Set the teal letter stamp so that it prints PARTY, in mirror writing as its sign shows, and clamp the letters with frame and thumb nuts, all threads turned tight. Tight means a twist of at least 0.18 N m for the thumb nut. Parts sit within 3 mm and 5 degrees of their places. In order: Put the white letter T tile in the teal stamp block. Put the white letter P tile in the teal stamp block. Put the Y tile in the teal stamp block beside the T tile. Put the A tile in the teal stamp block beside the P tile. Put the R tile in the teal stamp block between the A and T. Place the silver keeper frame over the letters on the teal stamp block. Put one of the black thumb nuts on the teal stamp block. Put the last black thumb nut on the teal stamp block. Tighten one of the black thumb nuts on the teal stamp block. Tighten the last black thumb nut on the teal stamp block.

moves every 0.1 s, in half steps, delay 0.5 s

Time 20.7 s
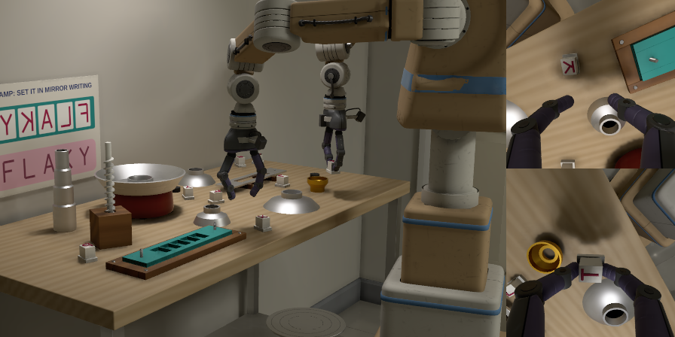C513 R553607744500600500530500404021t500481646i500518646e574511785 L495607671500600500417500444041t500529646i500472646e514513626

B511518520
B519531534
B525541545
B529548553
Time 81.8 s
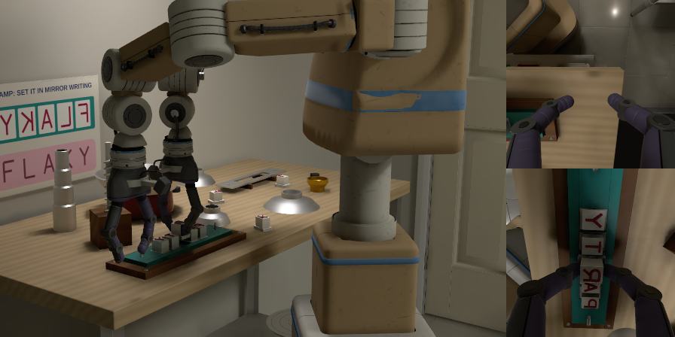C513 R464615625501600499418501558021t500482646i500520646e476514669 L449607564500600500446500416041t500529646i500472646e483513531

R503502503501498501500
R503502503
R503504503
R501506501
R501508501
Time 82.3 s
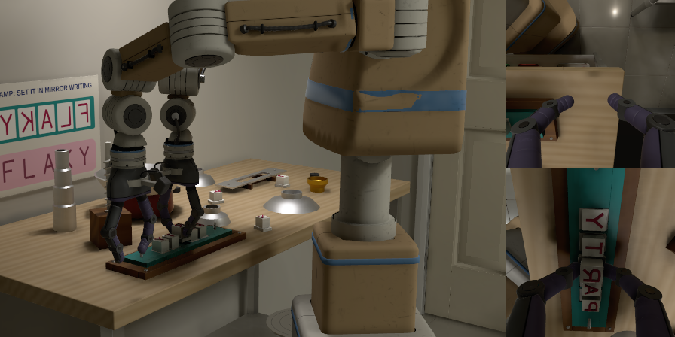C513 R464615625500600499418501558021t500482646i500520646e476515669 L449607564500600500447500416041t500529646i500472646e483513531

R503508503
R501508501
R501504501
hold
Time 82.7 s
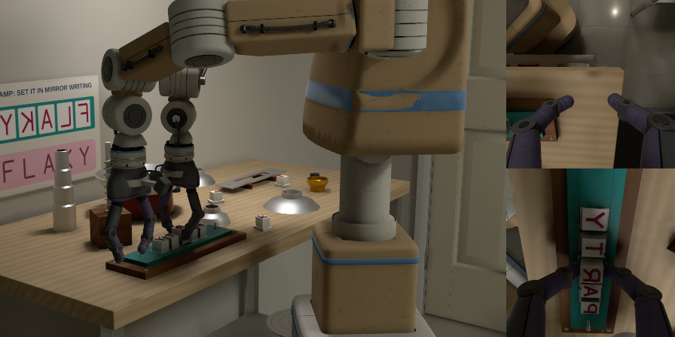C513 R464617625500600500418500557021t500482646i500520646e476516668 L449607564500600500446500416041t500529646i500472646e483513531

hold
Rt500506498i500492498
Rt500501500i500499500
Rt500498500i500502500
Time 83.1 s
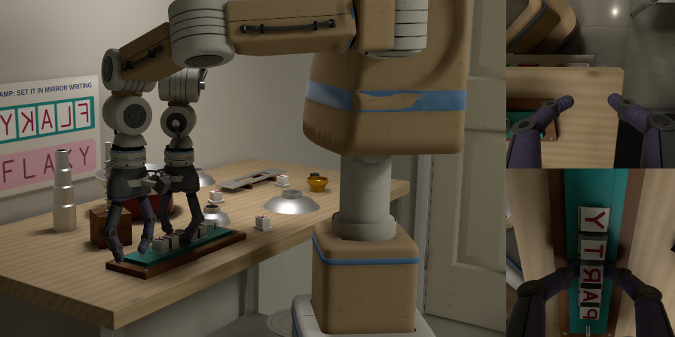C513 R464618625500600500418500557021t500482646i500519646e476517668 L449607564500600500447500416041t500529646i500472646e483513531

Rt500496500i500504500
Rt500493500i500506500
Rt500493500i500505500
Rt500496500i500502500
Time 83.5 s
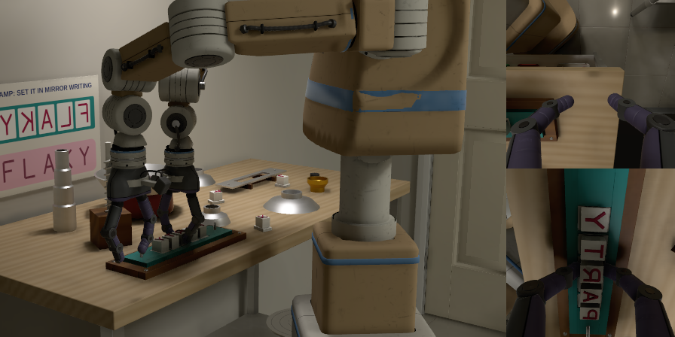C513 R464618625500600500418500557022t500482646i500520647e476517668 L449607564500600500446500416041t500529646i500472646e483513531

hold
R501488501t500489500i500510500
R501470501t500480500i500520500
R505456507500506500500
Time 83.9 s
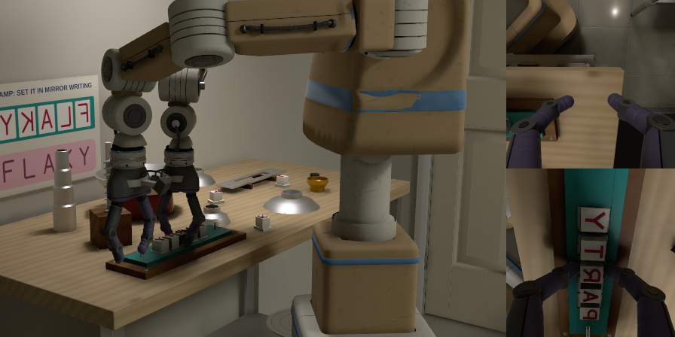C513 R464618625500600500418500557034t500475646i500526647e476517668 L449607564500600500447500416041t500529646i500472646e483513531

R508456521501516499500
R513462545501530499500
R519474571500544500500
R525484598500554500500
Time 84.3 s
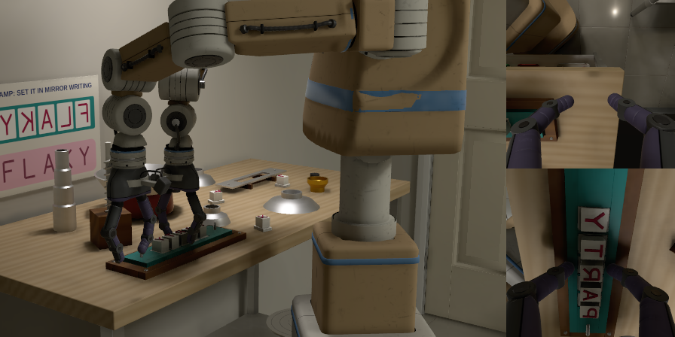C513 R464616625500600500418500557053t500464647i500534647e476515669 L449607564500600500447500416041t500529646i500472646e483513531

R528492618500564500500
R533496630500572500500
R535498631500574497500
R532500632500572497500
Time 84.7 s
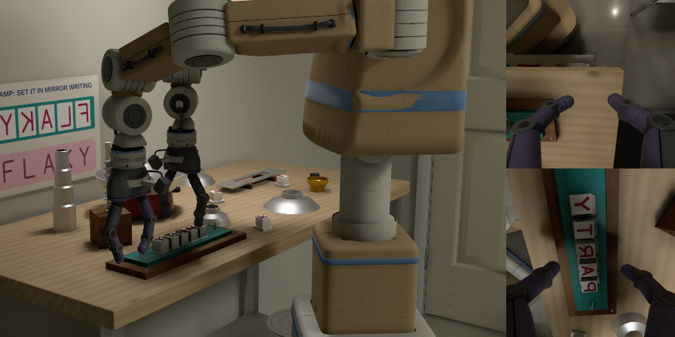C513 R466608634500600500431500573075t500454646i500546647e474510679 L449607564500600500446500416041t500529646i500472646e483513531

R532500632501572499500
R532500629501572499500e565496613
R533498627501572499500e577494608
R532498629501572501500e591498602
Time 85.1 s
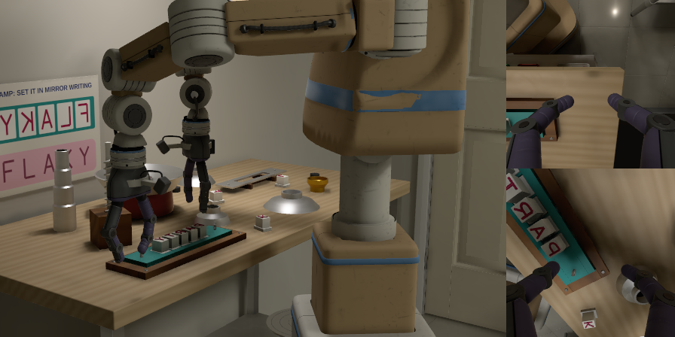C513 R472608659500600499474501597075t500454646i500546647e477511706 L449606565500600500447500416041t500529646i500472646e483513531

R532500632501574501500e604502594
R532500629501572499500e607498581
R533498630501574499500
R533498630501574499500
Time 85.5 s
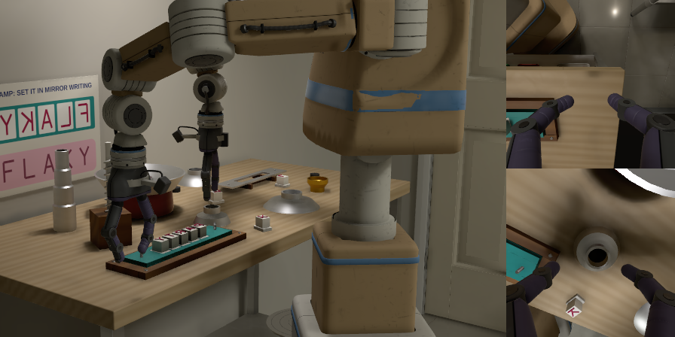C513 R478608687500600499526501597075t500454646i500546647e491511731 L449606565500600500447500416041t500529646i500472646e483513531

R532498629501572501500
R532498629501572501500
R532500629503572500500
R532500626503572500500
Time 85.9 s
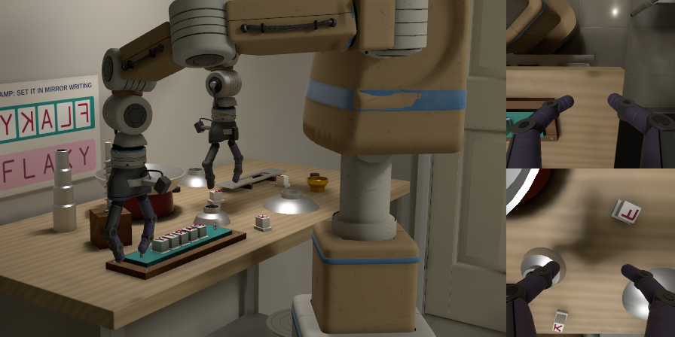C513 R485608714500600499572501569075t500454646i500546647e515511750 L449607565500600500446500416041t500529646i500472646e483513531

R533498630503574500500
R531500623503570500500
R530502619503568500500
R525508606501560501500
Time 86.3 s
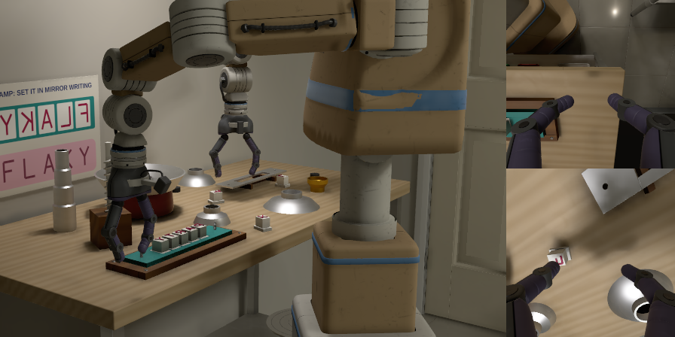C513 R492609745500600499599500517075t500454646i500546647e536512756 L449606565500600500447500416041t500529646i500472646e483513531

R520512585501550501500
R516518563503538500500
R510520536503526500500
R505514515503516500500
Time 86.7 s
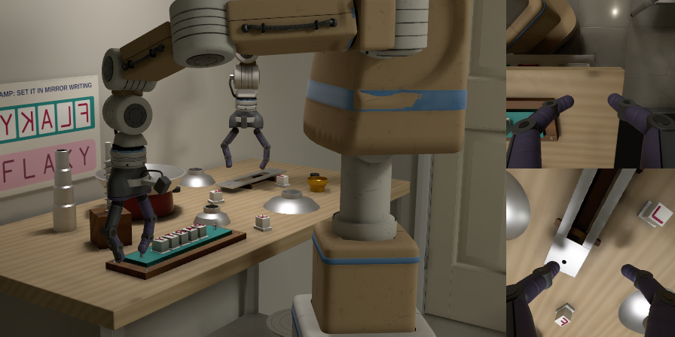C513 R498610771500600499594500467075t500454646i500546647e543512757 L449606565500600500446500416041t500529646i500472646e483513531

hold
R501498499
hold
hold
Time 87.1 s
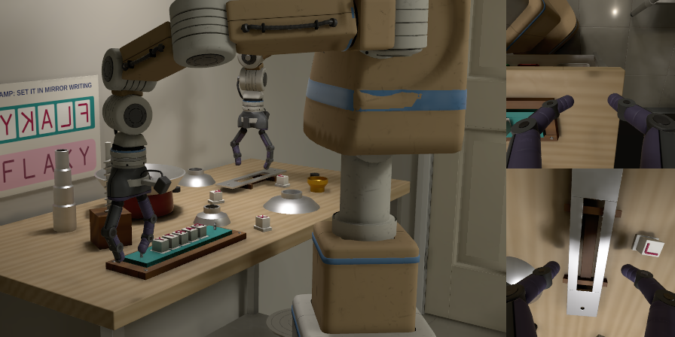C513 R501614783500600500584500445075t500454646i500546647e539513756 L449606565500600500447500416041t500529646i500472646e483513531

hold
hold
R503496494
R501496493
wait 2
